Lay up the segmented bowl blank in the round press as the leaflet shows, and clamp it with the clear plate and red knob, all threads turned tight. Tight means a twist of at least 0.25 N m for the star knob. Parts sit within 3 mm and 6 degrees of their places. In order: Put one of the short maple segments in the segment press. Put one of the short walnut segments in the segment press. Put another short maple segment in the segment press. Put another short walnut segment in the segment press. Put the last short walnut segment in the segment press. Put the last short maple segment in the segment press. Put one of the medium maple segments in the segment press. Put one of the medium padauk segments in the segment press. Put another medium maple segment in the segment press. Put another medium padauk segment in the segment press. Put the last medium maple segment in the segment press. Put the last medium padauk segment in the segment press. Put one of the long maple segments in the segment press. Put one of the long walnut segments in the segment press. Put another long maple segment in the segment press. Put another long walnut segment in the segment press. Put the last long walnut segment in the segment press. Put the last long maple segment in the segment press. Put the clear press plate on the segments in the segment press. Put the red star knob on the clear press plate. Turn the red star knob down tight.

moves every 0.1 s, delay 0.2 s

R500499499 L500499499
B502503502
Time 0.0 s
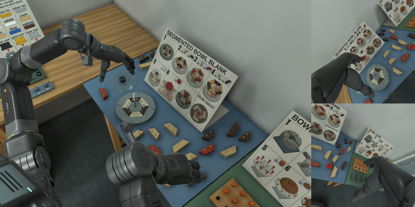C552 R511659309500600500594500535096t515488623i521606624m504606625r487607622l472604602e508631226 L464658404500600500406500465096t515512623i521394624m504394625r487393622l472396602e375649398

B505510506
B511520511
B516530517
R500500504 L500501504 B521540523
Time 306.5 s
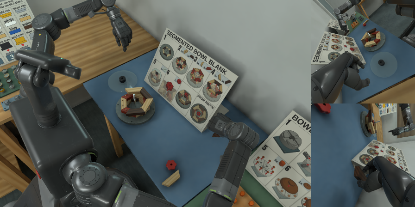C552 R563709376537583541421506561010t515529624i515565625m507545563r490542556l478542551e529679280 L458693488499600501442499581021t515479624i515427625m507456574r490460566l479461559e378658479

R456485496500497501500
R454488504500497501500e496493491
R456490512
R458491518500498500500
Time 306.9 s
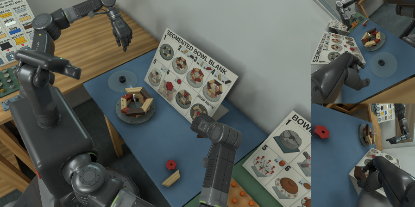C552 R546703373536584542419505558010t515529624i515565625m507545563r490542556l478542551e525677271 L458693488499600501442499581021t515479624i515427625m506456574r490460566l479461559e378658479

R458492523501497500500
R459494524
R461495525500498501500
R462496526500498501500e511494527
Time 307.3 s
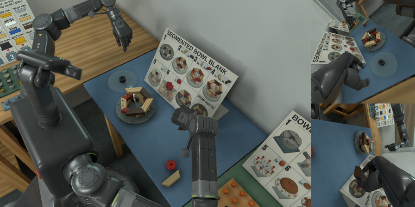C552 R528700381534583543417505556010t515529624i515565625m507545563r490542556l478542551e526675273 L458693488499600501442499581021t515479624i515427625m507456574r490460566l479461559e379659479

R461497526500497500500
R461496526501497500500
R461496525
R461495525501498501500
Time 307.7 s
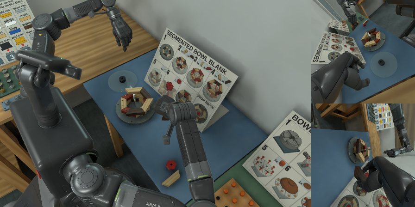C552 R511699392533584544415505553010t515529624i515565625m507545563r490542556l478542551e531673285 L458693489499600501442499581021t515479624i515427625m506456574r490460566l479461559e378659479

R462495524e505489538
R462496525500498500500
R461495525501498500500
R461496524501498500500
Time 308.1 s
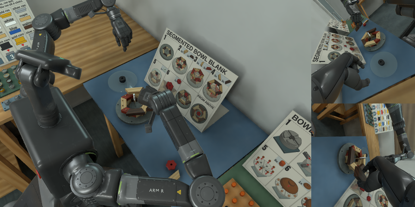C552 R495697403531584545414504551010t515529624i515565625m507545563r490542556l478542551e534670300 L458693489499600501442499581021t515479624i515427625m507456574r490460566l479461559e378659479

R462495524501497500500
R461495525e493487546
R461495525500498501500
R461495524500498500500
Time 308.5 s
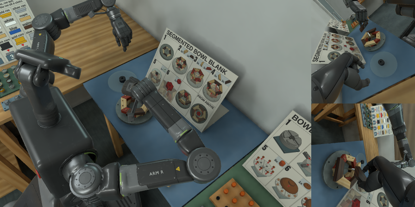C552 R481696412530584546413504548010t515529624i515565625m507545563r490542556l478542551e533666319 L458693489499600501442499581021t515479624i515427625m506456574r490460566l479461559e378658479

R461495524501498500500
R463496524501498500500
R472507519501498501500
R483520512e492508520
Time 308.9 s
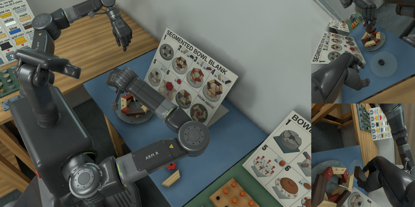C552 R462694424528584547411504546010t515529624i515565625m507545563r490542556l478542551e528661338 L458693489499600501442499581021t515479624i515427625m506456574r490460566l479461559e378658479

R496527503
R504528497
R508524494
R507517495
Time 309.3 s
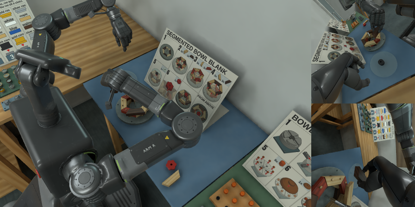C552 R456703429527584547411504545010t515529624i515565625m507545563r490542556l478542551e524663347 L458693489499600501442499581021t515479624i515427625m507456574r490460566l479461559e379659479

R504511496
R502506497
R500503498
hold
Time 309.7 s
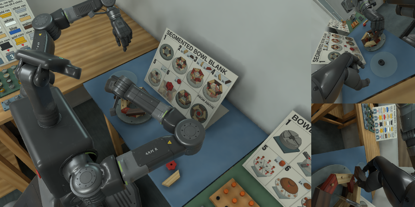C552 R459710428527584548411503545010t515529624i515565625m507545563r490542556l478542551e526669344 L458693489499600501442499581021t515479624i515427625m507456574r490460566l479461559e378658479

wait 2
R501499498
R501500498500499500500
R501501498
R502502498500499500500
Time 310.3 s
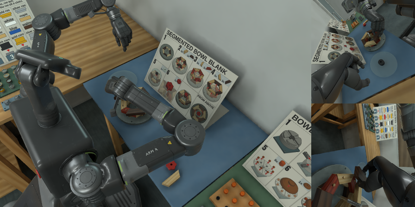C552 R459711428527584548411503545010t515529624i515565625m507545563r490542556l478542551e527670344 L458693489499600501442499581021t515479624i515427625m506456574r490460566l479461559e378659479

R502502497
R501503497500499500500
R501503498
R501502498501499500500
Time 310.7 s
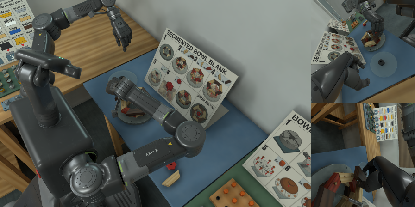C552 R460712427526584548410503543010t515529624i515565625m507545563r490542556l478542551e527670343 L458693489499600501442499581021t515479624i515427625m506456574r490460566l479461559e378658479

R501502497501499500500
R501502497
R501502498500499500500
hold
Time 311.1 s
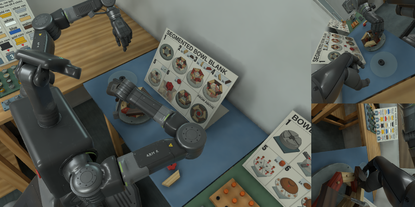C552 R460713427525584549409503542010t515529624i515565625m507545563r490542556l478542551e528672342 L458693489499600501442499581021t515479624i515427625m506456574r490460566l479461559e378658479

R500501499
R500501499
R500502498
R500502498
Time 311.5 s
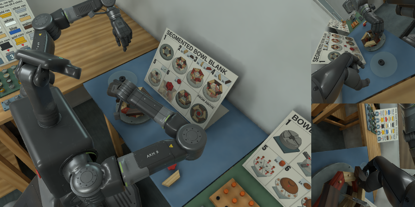C552 R461714427525584549409503541010t515529624i515565625m507545563r490542556l478542551e528672341 L458693489499600501442499581021t515479624i515427625m506456574r490460566l479461559e378658479

R500502498
R500502498
R500502498
hold
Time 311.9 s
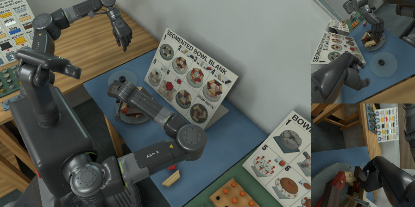C552 R461715426525584549409503541010t515529624i515565625m507545563r490542556l478542551e528673341 L458693489499600501442499581021t515479624i515427625m507456574r490460566l479461559e378659479

R500501499
hold
hold
R500499499
hold
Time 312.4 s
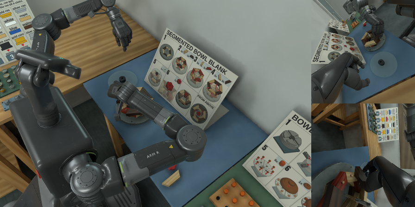C552 R461716426525584549409503541010t515529624i515565625m507545563r490542556l478542551e528674341 L458693489499600501442499581021t515479624i515427625m506456574r490460566l479461559e378658479

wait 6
Rt502514496i502486496r500501500
Rt501507498i501493498
Rt500499500i500501500r500499500
Rr500499500
Rt500499500i500501500
Rt500498500i500502500
Rt500497500i500503500
Rt500495500i500504500m500499505r500498502l500500502
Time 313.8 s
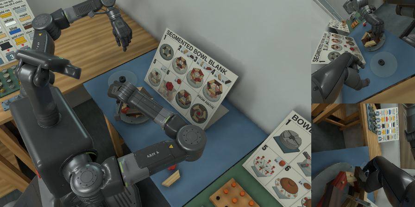C552 R461716426525584549409503541014t514527624i515567625m507545563r490542556l478542551e528674341 L458693489499600501442499581021t515479624i515427625m506456574r490460566l479461559e378659479

Rt501497500m500498507r500499506l501498505
Rm500499507r500499505l500499503
Rm499500506l501498505
Rr500500502
